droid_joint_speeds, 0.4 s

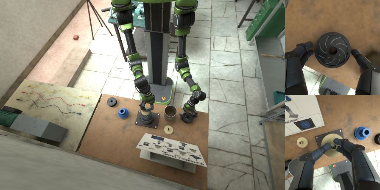R joints -27 38 88 15 -88 124, 676 65 1057, 35 -17 -92, -20 -97 10, 9, tips 0 -13 145, 12 11 146, -12 15 146. L joints 27 11 92 41 -86 82, 591 398 851, 34 15 -93, 40 -92 0, 101, tips 0 60 145, 12 -58 146, -12 -58 146. Torso joints 636. Base. Camera 1019 224 1961, -44 -21 -87, -24 96 -10

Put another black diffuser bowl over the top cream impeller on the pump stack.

[0.00, -0.13, -0.12, 0.00, 0.25, -0.07, 1.00, 0.000, 0.000, 0.000, 0.000, 0.000, 0.000, 0.000, 0.000, 0.000, 0.00, 0.00, -0.02, -0.01, 0.02, 0.01, 0.43, 0.000, -0.013, 0.000, 0.000, 0.010, 0.001, 0.000, 0.010, 0.001, 0.000, 0.000, 0.000, 0.000]
